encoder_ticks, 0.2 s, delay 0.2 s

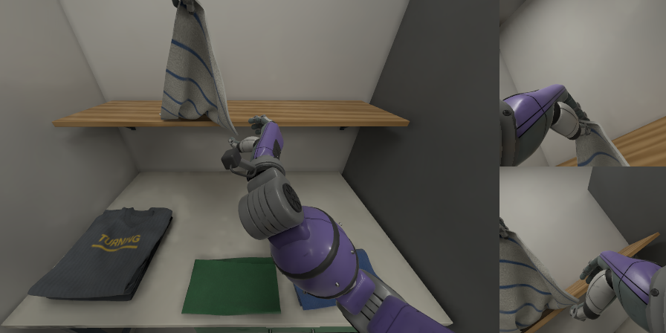R joints 42 10 -46 132 -35 -79 106, 468 14 1296, 81 57 -16, 58 -71 40, 53, tips 15 12 124, 21 81 125, 4 81 126, -13 82 122. L joints 142 37 -95 98 52 -72 74, 545 117 1537, 72 1 -69, -69 -10 -72, 0, tips 15 -37 125, 21 -52 126, 3 -48 125, -12 -47 122. Torso joints 538. Base. Head 0 34. Camera 93 0 1452, 83 0 -56, 0 -100 0
2529,2159,1521,3550,1651,1154,3255,53,15,12,124,21,81,125,4,81,126,-13,82,122,3668,2465,967,3159,2643,1225,2893,0,15,-37,125,21,-52,126,3,-48,125,-12,-47,122,538,0,0,2048,2047,2438

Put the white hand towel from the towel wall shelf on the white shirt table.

2597,2150,1457,3459,1635,1147,3336,54,15,12,124,21,80,125,4,81,126,-13,82,122,3668,2466,968,3159,2643,1226,2893,0,19,-70,110,19,-31,117,5,-40,120,-13,-47,122,538,0,0,2048,2046,2438
